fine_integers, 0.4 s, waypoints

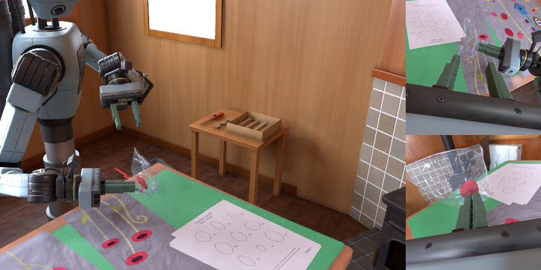R 257 -448 102, 99 5 -9, 5 -100 0, 2. L 256 -306 216, 19 -83 -53, -97 -23 0, 44. Camera 311 -1371 661, 13 90 -42, 99 -13 1
25687,-44834,10213,-22955,-632,-20899,166,25596,-30584,21633,18126,-14416,10100,4366

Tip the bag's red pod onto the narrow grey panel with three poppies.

25685,-44830,10214,-22956,-627,-20898,0,26838,-31886,19725,16997,-15448,9490,4366
